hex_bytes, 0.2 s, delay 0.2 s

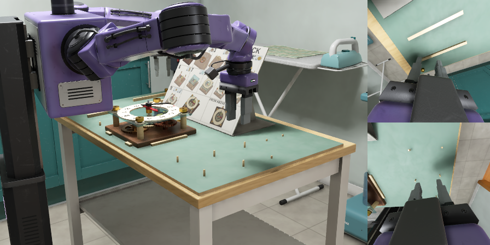R 138 370 1216, 0 100 0, 67 0 -74, 40. L -96 388 1933, 0 100 -1, -100 0 -1, 37. Base. Camera 501, -1 30 95, 100 2 0

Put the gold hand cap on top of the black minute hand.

8008008008008008009227057BC9248057EF6C59BE800800800
